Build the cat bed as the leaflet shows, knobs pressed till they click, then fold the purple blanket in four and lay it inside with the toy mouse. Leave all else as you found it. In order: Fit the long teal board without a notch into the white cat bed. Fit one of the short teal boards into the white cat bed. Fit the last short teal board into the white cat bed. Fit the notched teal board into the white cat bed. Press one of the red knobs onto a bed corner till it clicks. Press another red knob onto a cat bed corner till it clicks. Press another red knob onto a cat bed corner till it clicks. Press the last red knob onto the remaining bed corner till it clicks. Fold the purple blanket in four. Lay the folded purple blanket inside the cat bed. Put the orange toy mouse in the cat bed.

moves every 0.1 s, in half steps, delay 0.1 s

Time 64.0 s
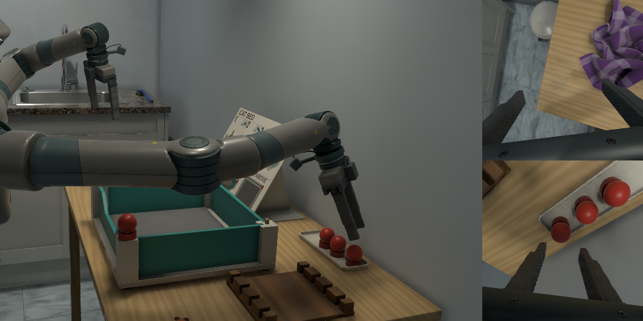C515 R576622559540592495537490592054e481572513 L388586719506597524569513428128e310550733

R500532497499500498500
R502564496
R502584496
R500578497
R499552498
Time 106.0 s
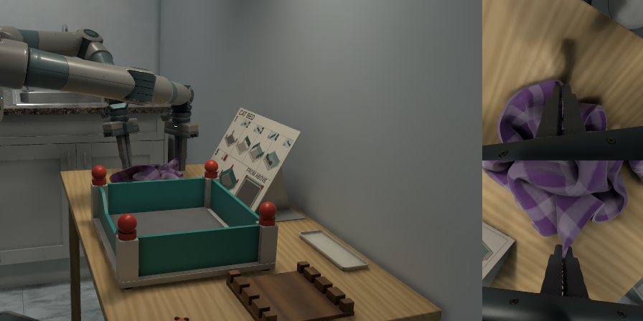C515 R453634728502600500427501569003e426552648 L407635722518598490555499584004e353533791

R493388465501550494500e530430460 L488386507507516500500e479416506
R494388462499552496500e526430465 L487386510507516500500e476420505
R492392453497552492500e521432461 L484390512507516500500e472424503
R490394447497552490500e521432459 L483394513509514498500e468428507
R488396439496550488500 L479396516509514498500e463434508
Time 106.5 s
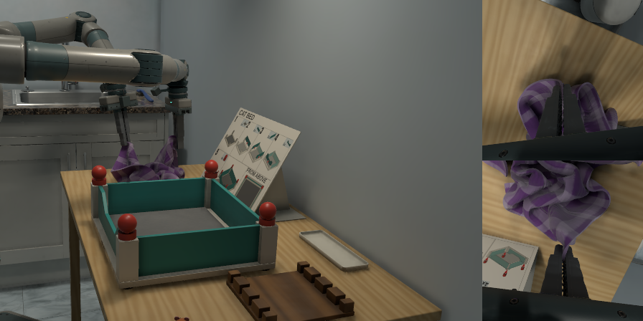C515 R452612721507600499455504589003e433538639 L405612724518598493563494577004e348517793

R488396431496550488500 L478398517507514500500e462436504
R488398429496550488500 L476398518508514501500
R488398429496550488500 L476398518508516501500
R487398427496550488500 L476398518507516500500
R487398427496550488500 L477398520507514500500
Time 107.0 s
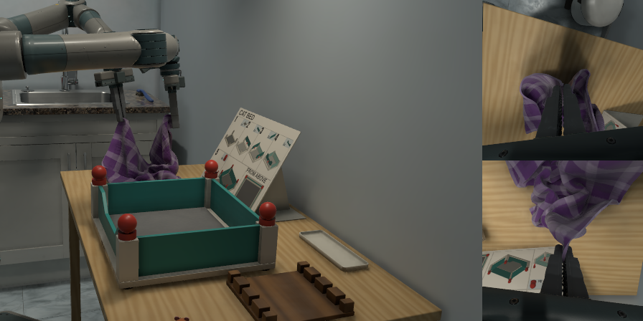C515 R450592708514599493489508599003e437524629 L401592728518598496570490571004e339503794

R485398428496550488500 L476400521507514500500
R487398427495550486500e498430464 L475400519509514498500e456452501
R484402424495550486500e492414463 L473400521509514498500e453452501
R484402419495550486500e486402458 L473400521507514500500e453456501
R479402410495548484500e478388451 L470400523508514501500e451462502
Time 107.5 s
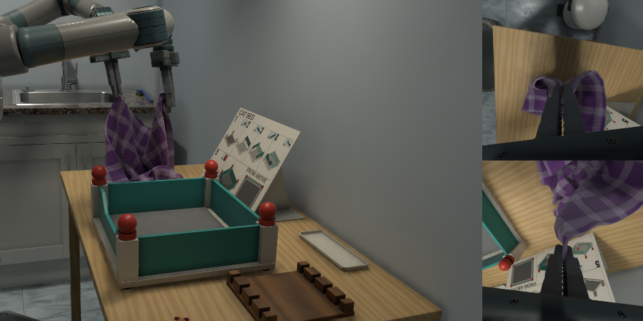C515 R448572694520597485523510597003e438510620 L396572732519598499576486563004e329494796

R476400400495548481500e469378443 L467402526508514501500e448468502
R473400389496546478500e456366436 L463402528508514501500e448472505
R470402382495546476500e451372432 L459404529507514500500e445476504
R468404379495546476500e441372432 L457404530507514500500e445478504
R468406376493546478500e441388432 L457404533507514500500e447478503
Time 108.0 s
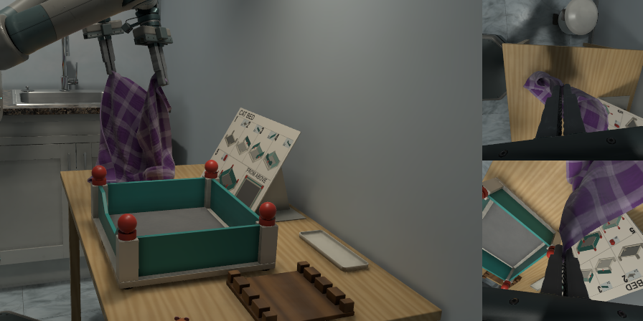C515 R443553674528593475554506584003e432485607 L389553738519598502582483555004e317487796

R466406377493546478500e430390435 L459404532508514501500e450480500
R465408378493546475500e424396437 L459406532507512502500e454482500
R458416379493544475500e425410439 L456414528507512502500e457484500
R450428382492544473500e419412444 L452422526508512501500
R438444386494542472500e412414454 L450436520507512500500
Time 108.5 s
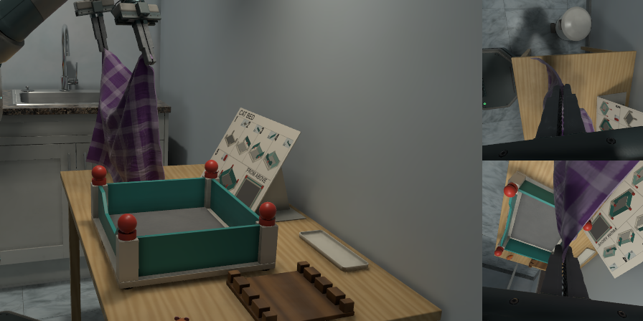C515 R436535650534586463577497564003e418463593 L381535745519598504586481547004e306483797

R429458391493542470500e414424463 L452450516508512501500
R420468395493540468500e420436468 L451460512507512502500
R419476401493538470500e431448475 L454466510506512501500
R441484427494528479500 L466476506506510501500
R464492457
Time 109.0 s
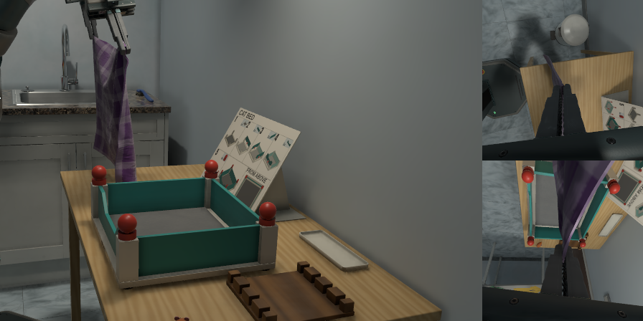C515 R422528629539577449589482541003e401448584 L371525748519598507590479539004e298482797

R485498481499508496500
hold
hold
R498498497
hold
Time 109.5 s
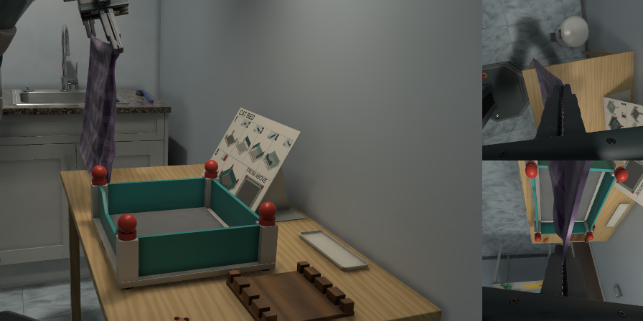C515 R420527626539575447591479537003e398445583 L370525749519598508591479537004e297482797

hold
L498498497
L496496495
R498500497
hold
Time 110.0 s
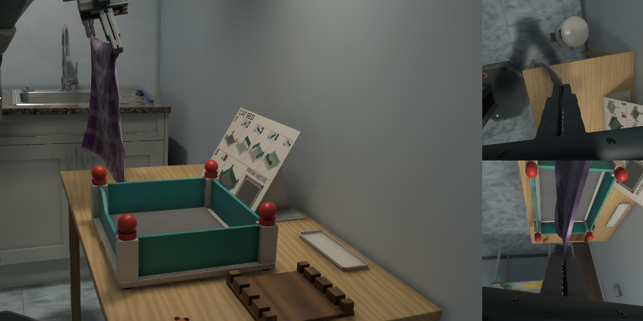C515 R420527626539575447591479537003e397445583 L370524748519598508591479537004e296482797

L498498497
hold
hold
hold
hold
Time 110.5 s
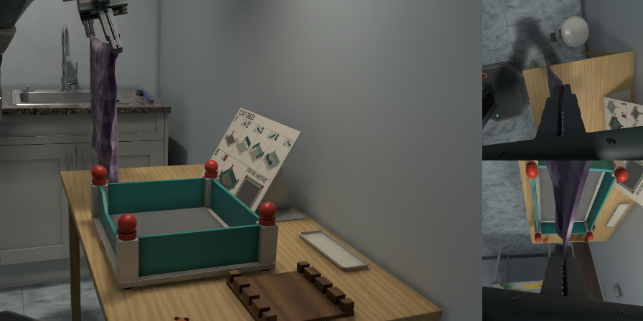C515 R420527626539575447591479537003e397445583 L370524748519598508591479537004e296482797

hold
hold
hold
hold
hold
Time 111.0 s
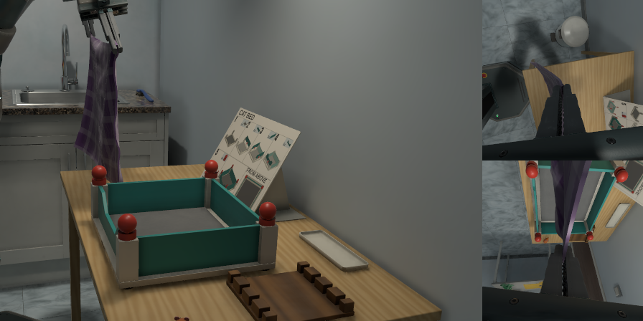C515 R420527626539575447591479537003e397445583 L370524748519598508591479537004e296482797

hold
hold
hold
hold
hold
